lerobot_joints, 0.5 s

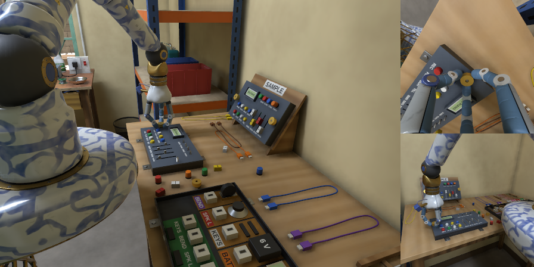R joints -74 52 -28 96 34 41 16, 353 401 43, 0 0 -100, 98 22 0, 21, tips 0 -19 147, 16 8 146, -17 9 146. Torso joints 573. Base. Camera 200 -479 426, 30 85 -43, 95 -32 1
{"j1.pos": -74.0, "j2.pos": 51.8, "j3.pos": -28.2, "j4.pos": 95.6, "j5.pos": 34.5, "j6.pos": 41.4, "j7.pos": 15.9, "grip.pos": 15, "thumb_x.pos": 0.0, "thumb_y.pos": -19.0, "thumb_z.pos": 146.7, "index_x.pos": 16.3, "index_y.pos": 8.1, "index_z.pos": 146.2, "middle_x.pos": -17.1, "middle_y.pos": 8.5, "middle_z.pos": 146.4, "t1.pos": 573.4, "forward.pos": 0.0, "left.pos": 0.0, "turn_left.pos": 0.0}

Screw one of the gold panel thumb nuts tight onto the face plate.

{"j1.pos": -73.8, "j2.pos": 51.7, "j3.pos": -28.0, "j4.pos": 95.7, "j5.pos": 34.3, "j6.pos": 41.2, "j7.pos": 15.6, "grip.pos": 17, "thumb_x.pos": 0.0, "thumb_y.pos": -20.3, "thumb_z.pos": 146.1, "index_x.pos": 16.0, "index_y.pos": 8.3, "index_z.pos": 146.6, "middle_x.pos": -17.3, "middle_y.pos": 9.8, "middle_z.pos": 146.3, "t1.pos": 573.2, "forward.pos": 0.0, "left.pos": -0.1, "turn_left.pos": 0.0}
